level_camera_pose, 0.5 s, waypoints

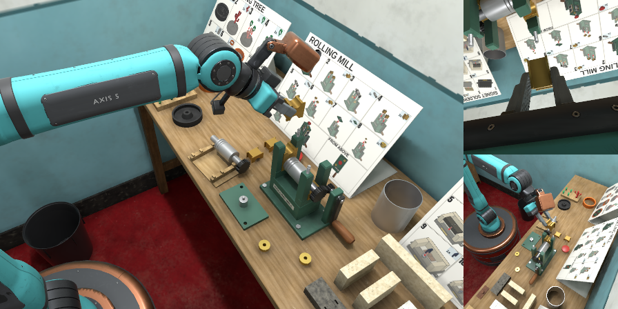R 118 498 608, 68 67 28, -37 0 93, 29. Camera 800, 0 73 68, 100 0 0
R529624402568567528463500593029

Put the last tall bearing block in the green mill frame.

R540627383566567535453500588000
